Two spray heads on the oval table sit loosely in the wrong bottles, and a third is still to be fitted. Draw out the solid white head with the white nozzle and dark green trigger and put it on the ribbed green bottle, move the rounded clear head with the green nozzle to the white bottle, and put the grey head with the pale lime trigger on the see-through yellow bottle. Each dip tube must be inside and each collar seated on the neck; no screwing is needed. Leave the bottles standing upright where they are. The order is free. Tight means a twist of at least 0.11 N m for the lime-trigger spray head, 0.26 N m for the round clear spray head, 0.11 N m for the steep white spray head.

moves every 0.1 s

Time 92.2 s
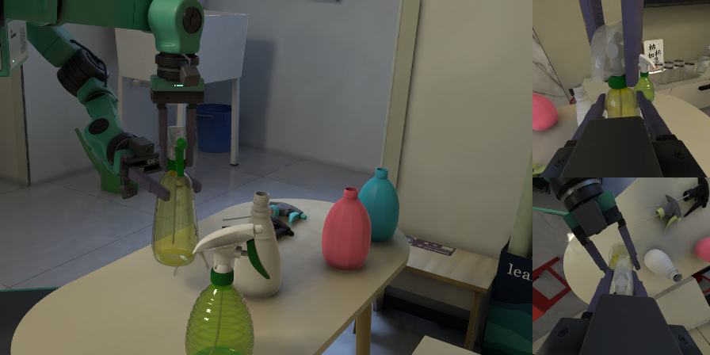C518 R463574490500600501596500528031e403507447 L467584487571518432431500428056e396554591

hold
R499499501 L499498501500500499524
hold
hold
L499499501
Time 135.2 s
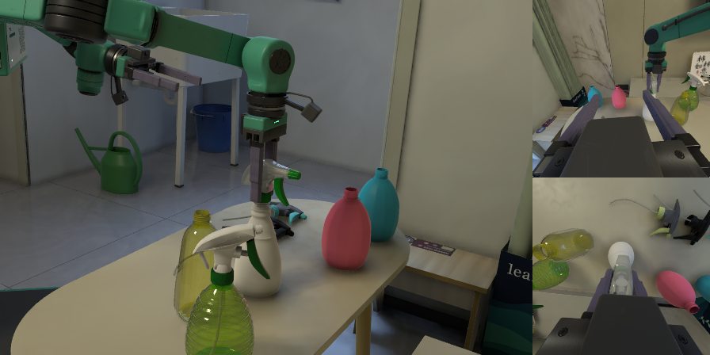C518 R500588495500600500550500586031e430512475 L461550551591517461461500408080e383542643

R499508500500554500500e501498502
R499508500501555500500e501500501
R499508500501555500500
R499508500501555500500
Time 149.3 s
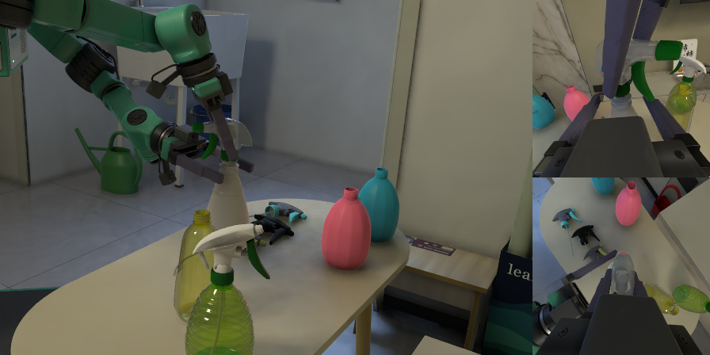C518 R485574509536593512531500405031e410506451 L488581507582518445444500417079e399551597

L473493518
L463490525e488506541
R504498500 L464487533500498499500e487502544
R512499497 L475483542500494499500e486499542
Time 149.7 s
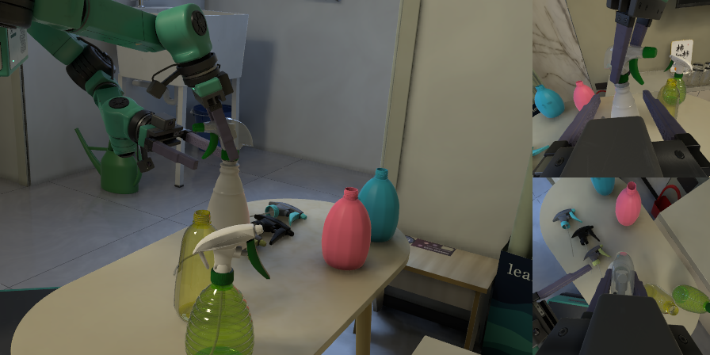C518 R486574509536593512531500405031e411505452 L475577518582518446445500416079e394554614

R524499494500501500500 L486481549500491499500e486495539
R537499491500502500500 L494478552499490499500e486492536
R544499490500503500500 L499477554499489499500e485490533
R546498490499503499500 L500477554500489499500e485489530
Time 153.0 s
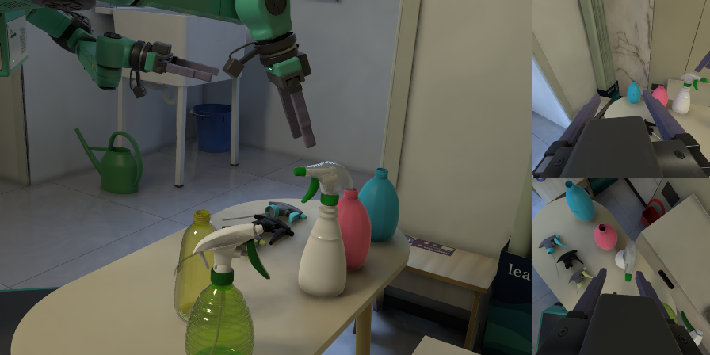C518 R515562502533594509531498405049e426500470 L471550588598517491491500400079e371537653

R462496537496483509500
R462500539496483509494e502493506
R462501539496483509500e504492510
R462504539496482509500e506495513
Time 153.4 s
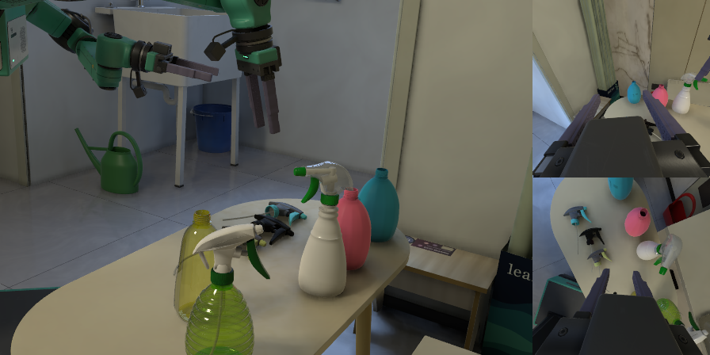C518 R501563516520597510551498414043e426497471 L471550588598517491491500400079e371536652

R464513536495481508500e508500515
R468522532494482508500e510503519
R474527526495484507500
R479528520496486506497
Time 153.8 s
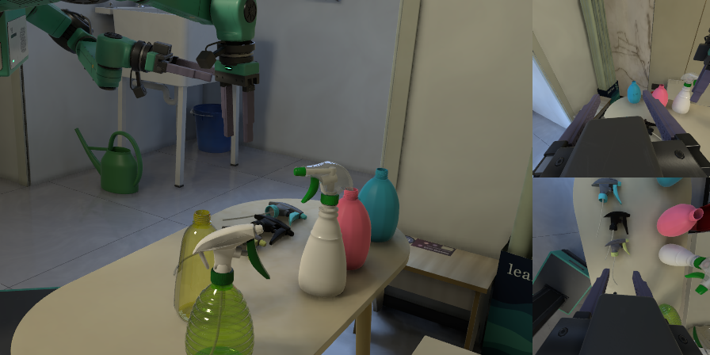C518 R488571531506600505572499431043e430497478 L471550588598517491491500400079e371537652

R485522513497490504500
R491514508498494502500
R495506503499497501500
hold
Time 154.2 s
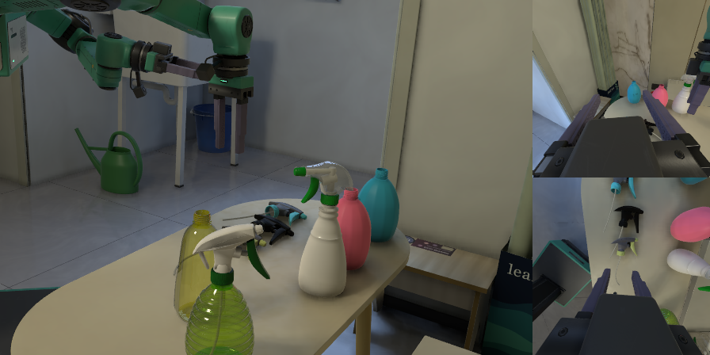C518 R483578535502600502580500439040e432500481 L471550588598517491491500400079e371537652

R499499500
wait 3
R499500500
R500505501
R501514503500499499500e503513503
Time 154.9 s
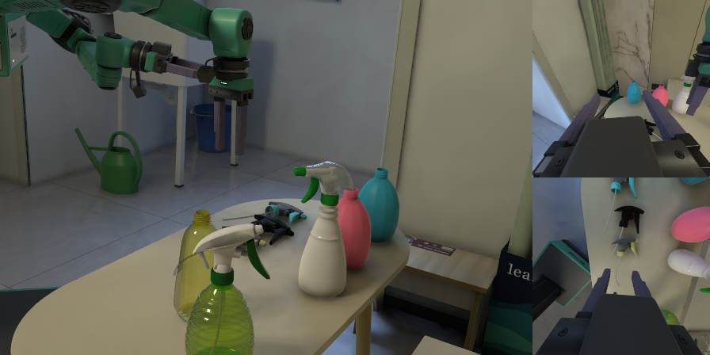C518 R483580535502600502580500439040e432501482 L471550588598517491491500400079e371537653

R502523505501498499500e505525504
R503532504e504532503
R501537502e502537504
R499539499e498537501
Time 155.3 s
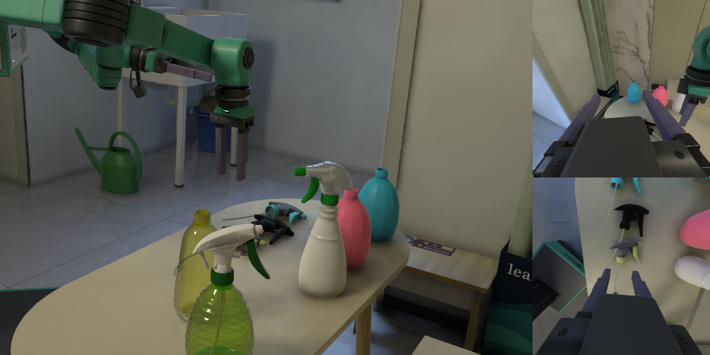C518 R484593537502600503581500441040e433514483 L471550588598517491491500400079e371537653

R497538496500501500500e496534501
R496532495e495529501
R496523495500501500500e496522501
R497513497e497511500
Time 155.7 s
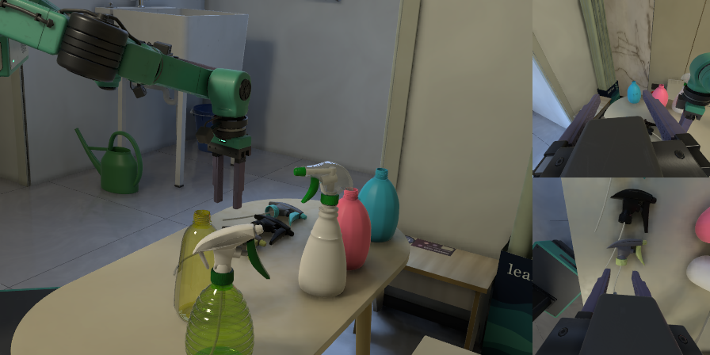C518 R483608535501600502580501440040e431526483 L471550588598517491491500400079e371537653

Re499505501
hold
hold
hold
R500510499500499499500
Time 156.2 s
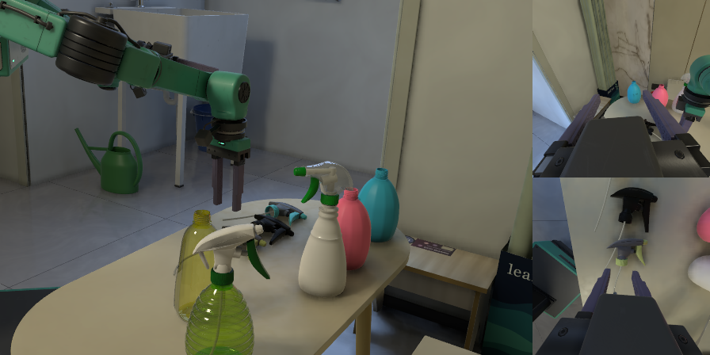C518 R483609535501600502580501440040e431527483 L471550588598517491491500400079e371537652

R501521499
R500529500499499500500
R501533500
R500529500500499499500
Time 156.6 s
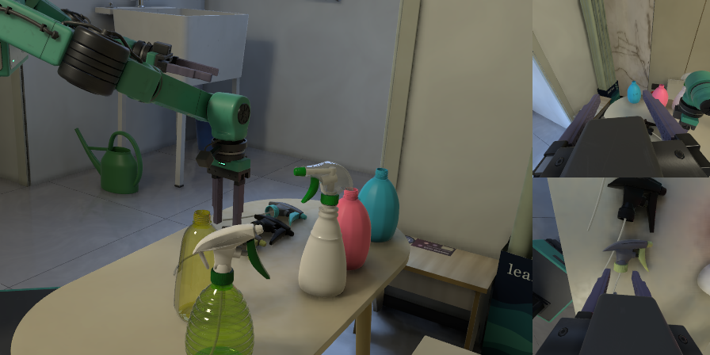C518 R484621535501600502581500441040e431533488 L471550588598517491491500400079e371537652

R499521500
R499516500
R500512500
R500506500
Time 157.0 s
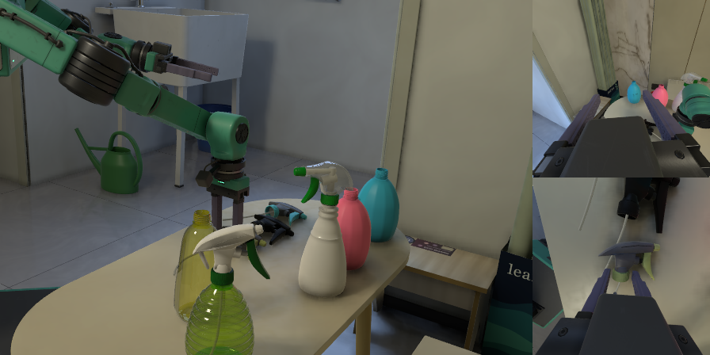C518 R484629535502600502581500441040e430537492 L471550588598517491491500400079e371537652

R500501500
hold
R499499500500500500461
hold
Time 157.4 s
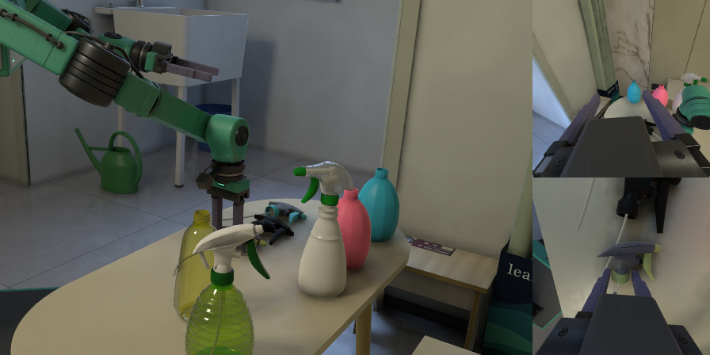C518 R484630535502600502581499441040e430537492 L471550588598517491491500400079e371537652

hold
hold
hold
hold
R499488499
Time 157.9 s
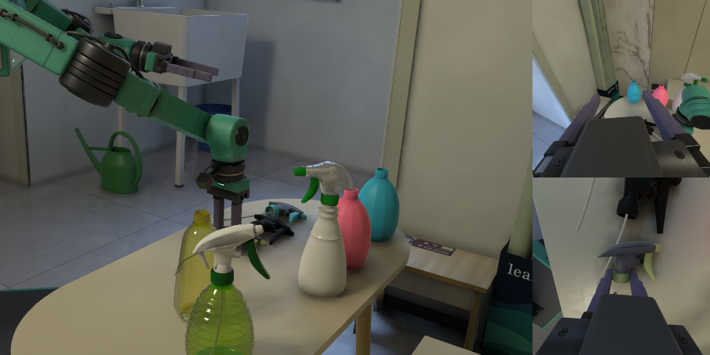C518 R484629535502600502581500441031e430537492 L471550588598517491491500400079e371537652

R499475499
R500464499501501500500e504482484
R500457499502502498500e503478479
R503452495504506494500
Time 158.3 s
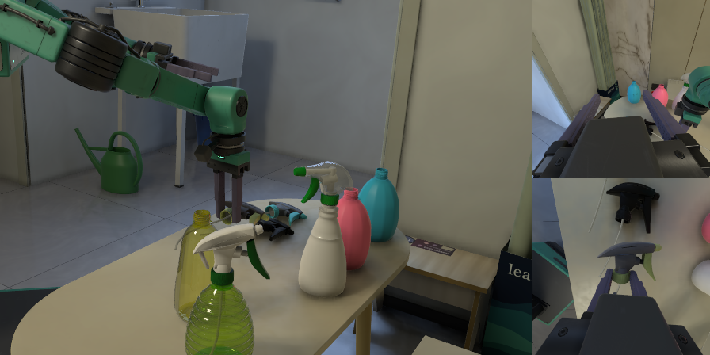C518 R484613535506600504579498439031e431530484 L471550588598517491491500400079e371537653

R506450492507511490500
R508448490509514487500
R510446488511516484500
R511446487511517483500
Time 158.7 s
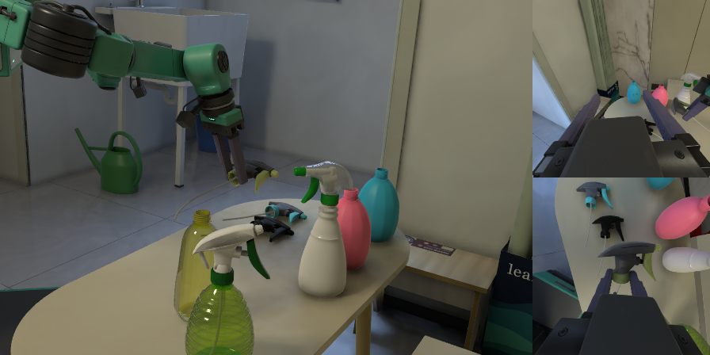C518 R488590530529595514563492423031e424523467 L471550588598517491491500400079e371537653

R510446487511517483500
R511445486512517483500
R511444486512517483500
R511444486511517482500e482489482
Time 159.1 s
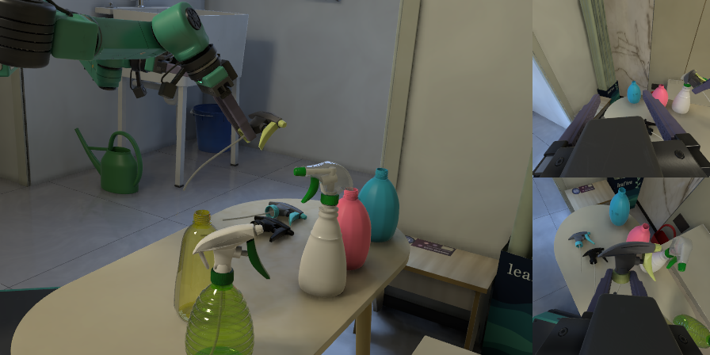C518 R493565524556581518539493408031e415518455 L471550588598517491491500400079e371537653

R511446484511518482500
R510453477510518481500
R509462467508518480500
R507476455505518479500
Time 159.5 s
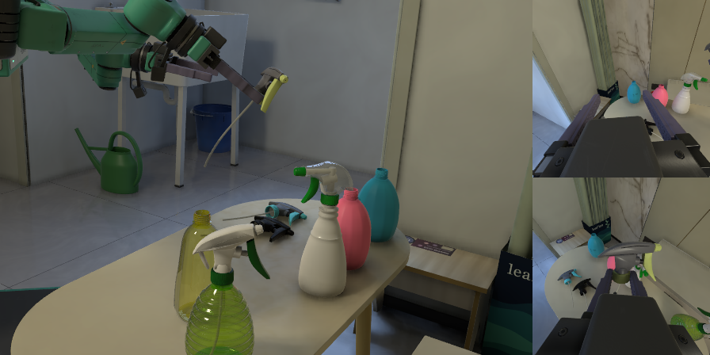C518 R497547511581558508511499401031e406515448 L471550588598517491491500400079e371537652

R502488447502518479500
R490494446499518479500
R478495448497518480500
R472494451496518480500
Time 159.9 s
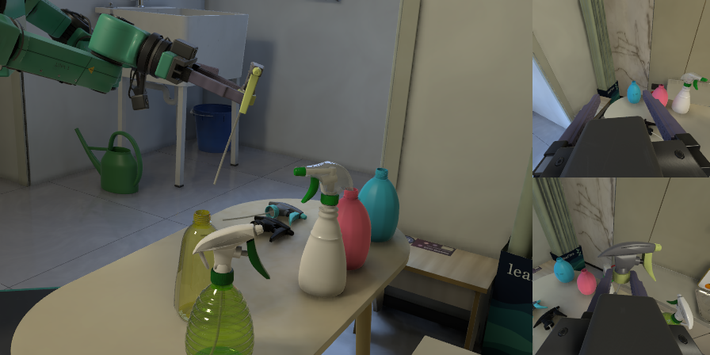C518 R491544488594531484483498401031e392513442 L471550588598517491491500400079e371537652

R471495453496518481500
R474496460497515483500
R478496467497512486500
R484497476497509490500
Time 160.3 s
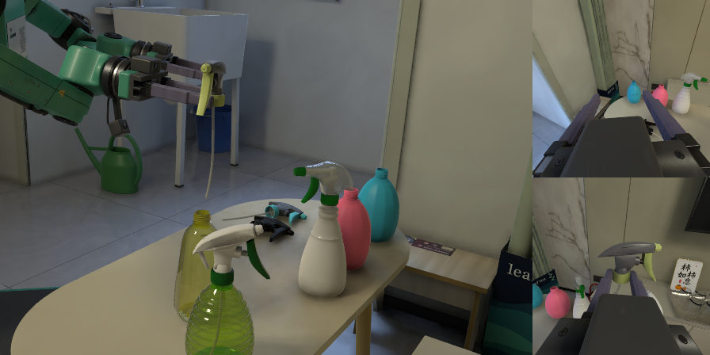C518 R480542472593507464464499407031e385510440 L471550588598517491491500400079e371537652

R490499484498507494500
R495499492
hold
hold
hold
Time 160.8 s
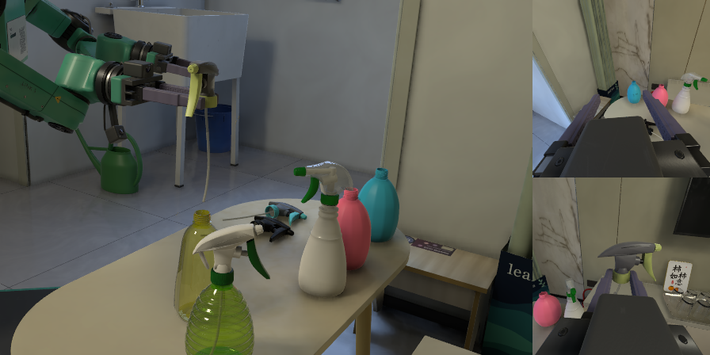C518 R479542469591503459459500409031e385510440 L471550588598517491491500400079e371537652

R499506501
R498512501501500501500
R498515499
R498516496
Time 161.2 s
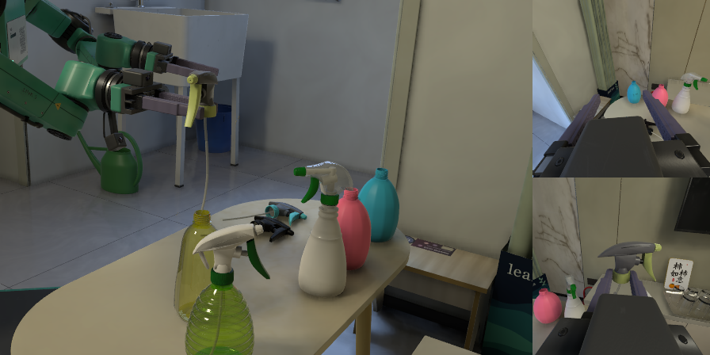C518 R478546469591504459459500409031e386511440 L471550588598517491491500400079e371537652

R497521493
R497525490
R497529492
R498531495
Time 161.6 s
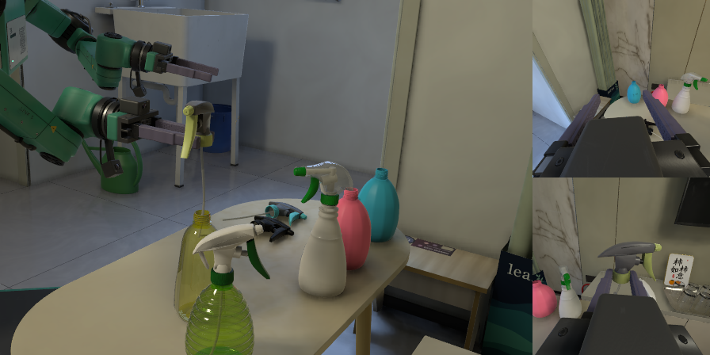C518 R477558466591504460460500409031e389514441 L471550588598517491491500400079e371537652

R499532499501500501500
R500532503502500503500
R502530504504500507500
R503527503506500511500
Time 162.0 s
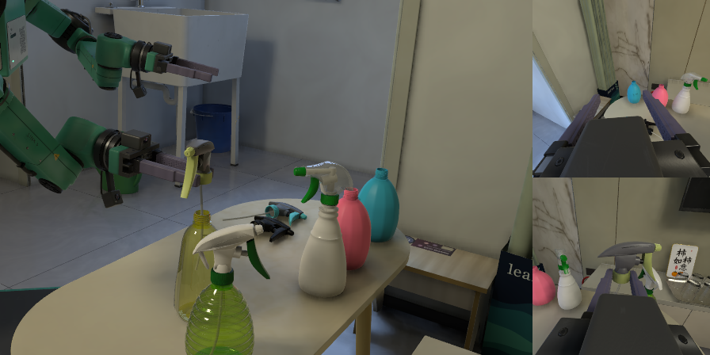C518 R478572466591510460459501409031e394520443 L471550588598517491491500400079e371537652

R503523503507500511500
R502519504507500510500
R501514503505500508500
R501509503503500506500
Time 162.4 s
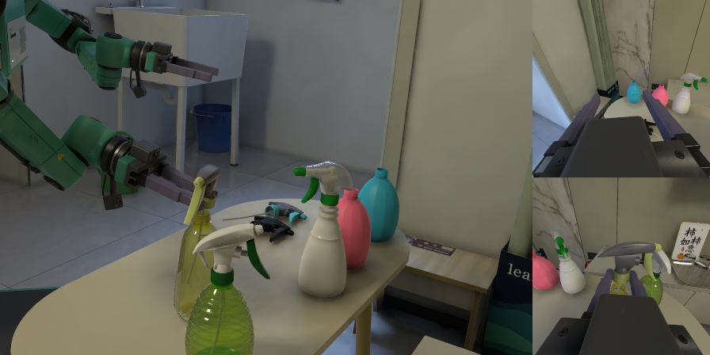C518 R479580467588526461459504409031e394520443 L471550588598517491491500400079e371537652

R500504502
hold
hold
hold
R499501499
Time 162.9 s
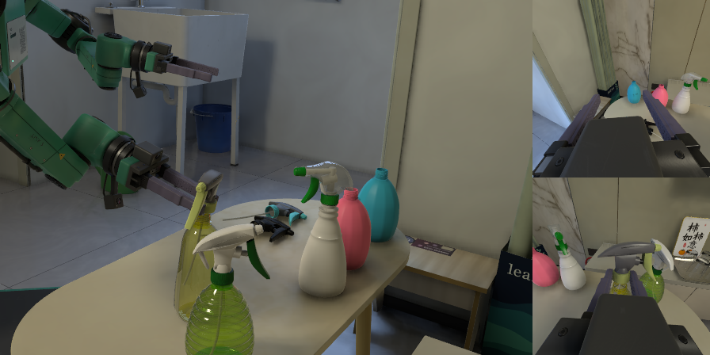C518 R480583468587530462459504409031e394520444 L471550588598517491491500400079e371537652

R499502499500499500500
R498502501
R496500502
R495500503
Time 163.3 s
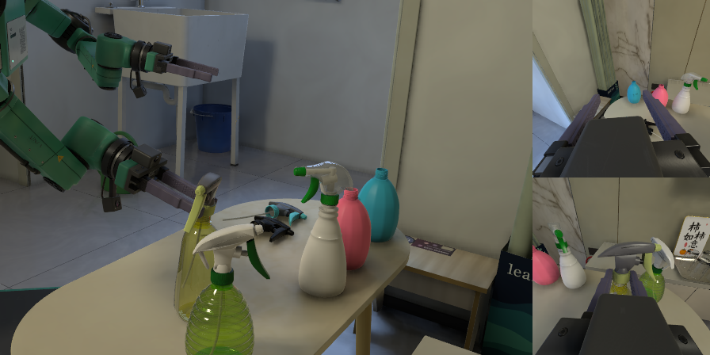C518 R479584468588530463460504409031e394520443 L471550588598517491491500400079e371537652

R495500503
R497500502499500498500
R498501501497500496500
R499501500495500492500e510510506
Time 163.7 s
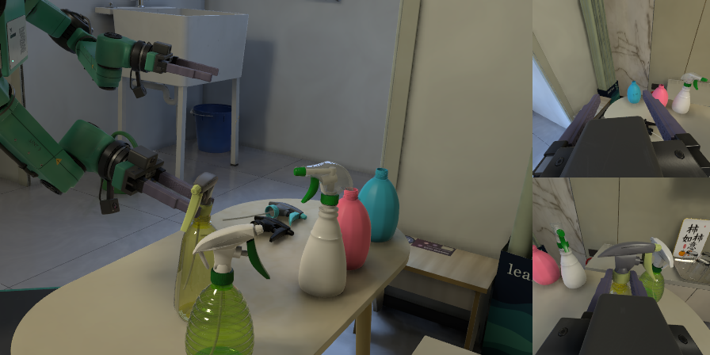C518 R478584469588528462460504409031e395522444 L471550588598517491491500400079e371537652

R499501500494500490500
R500500500494500490500
R499500500495501491500
R500501500496501494500
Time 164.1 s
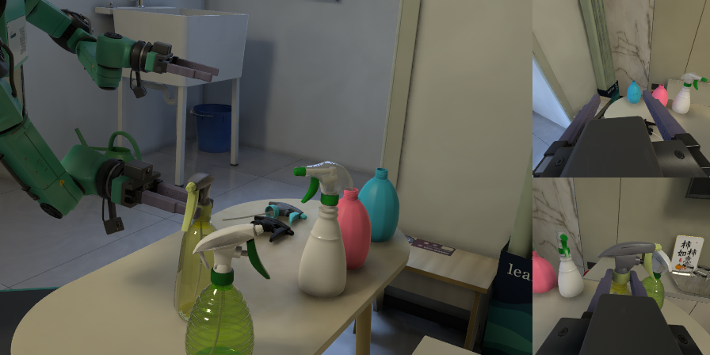C518 R478584469591508460460501408031e400528447 L471550588598517491491500400079e371537652

R500502499498500497500
R500503499
R500505500
hold
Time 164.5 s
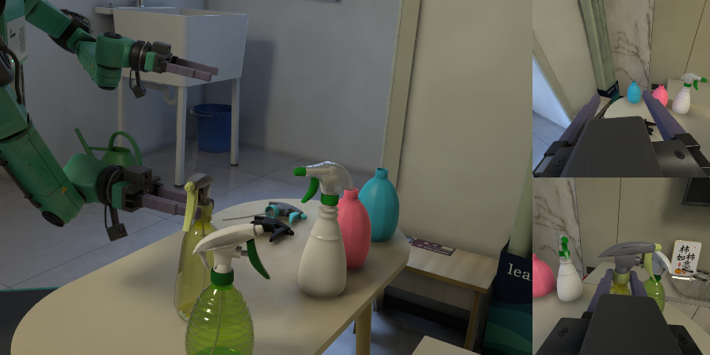C518 R478584469592503460460501408031e401529449 L471550588598517491491500400079e371537652

hold
hold
R500500500
R500496501501500504500
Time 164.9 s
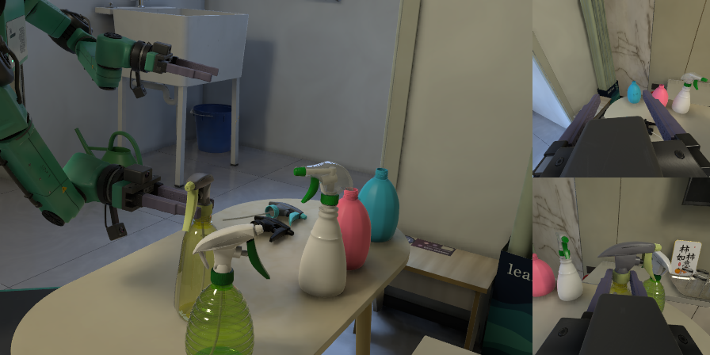C518 R478584469591505460460501408031e401529449 L471550588598517491491500400079e371537652

R502495500503500507500
R502495498505500510500
R501497498507500511500
R501498499507500511500
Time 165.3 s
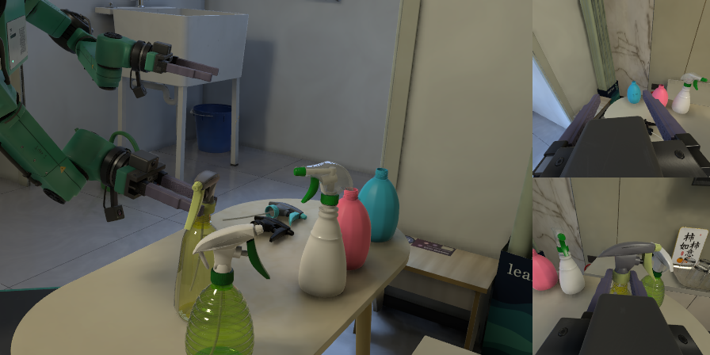C518 R479583468589522461459503409031e397523445 L471550588598517491491500400079e371537652

R501499499505500508500
R501499500504500505500
R500499500502500503500
R499499501
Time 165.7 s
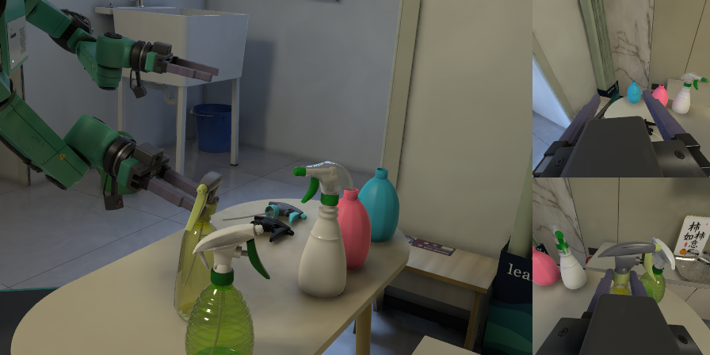C518 R480583468587531462459504409031e395520444 L471550588598517491491500400079e371537652

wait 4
R499500499
hold
hold
hold
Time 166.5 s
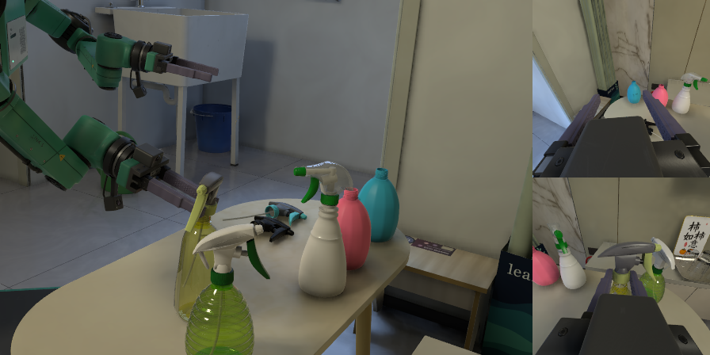C518 R480583468587531462459504409031e395520444 L471550588598517491491500400079e371537652

R499501500
R499502500
R497502501
R496501503
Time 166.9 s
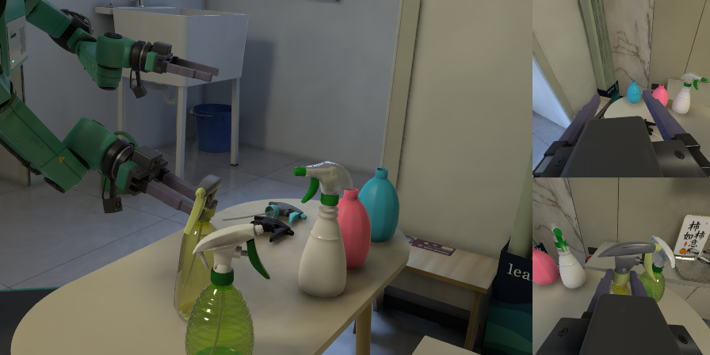C518 R479585468587531462459504409031e395521444 L471550588598517491491500400079e371537652

R495500503
R496500503
R497500502499500498500
R498500501497500495500
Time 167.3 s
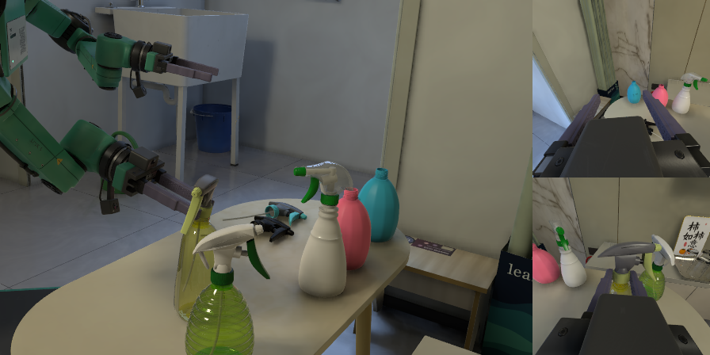C518 R478585469588528462459504409031e395521444 L471550588598517491491500400079e371537652

R499500500495500492500
R499500500494500490500
R500499500493500489500
R500499500494500489500
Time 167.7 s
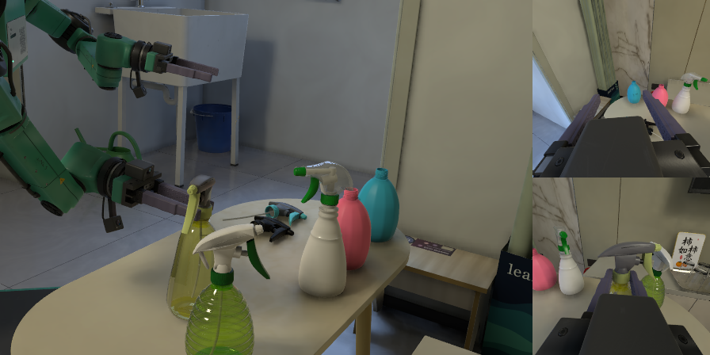C518 R478585469591511460460501408031e399527447 L471550588598517491491500400079e371537652

R500500500496500493500
R500501500498500496500
R499502499
R499503500
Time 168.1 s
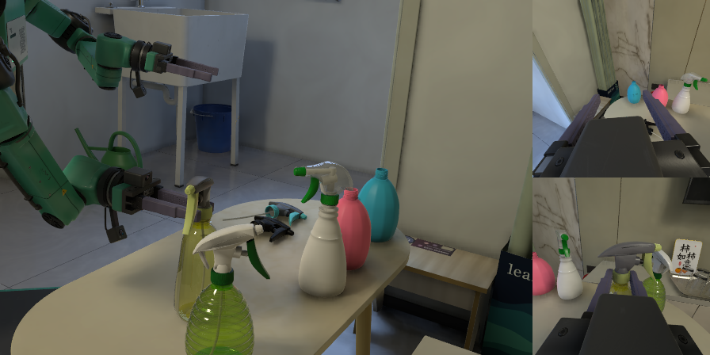C518 R478586469592504460460501408031e401530449 L471550588598517491491500400079e371537652

R500504500
hold
R500504499500500501500
hold
R499503499
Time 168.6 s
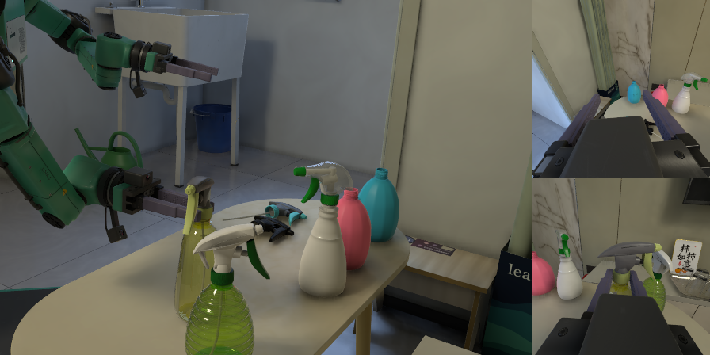C518 R478586469592504460460501408031e401530449 L471550588598517491491500400079e371537652

R499501499
R500499499500500501521
hold
hold
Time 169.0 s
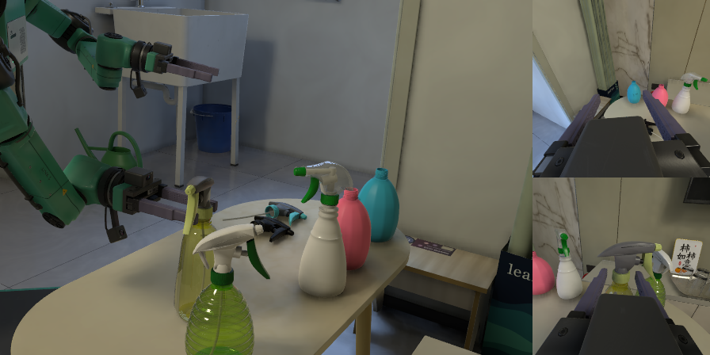C518 R479586468592505460460500408052e401530449 L471550588598517491491500400079e371537652

hold
R497498501
R489498505e502499501
R478498510
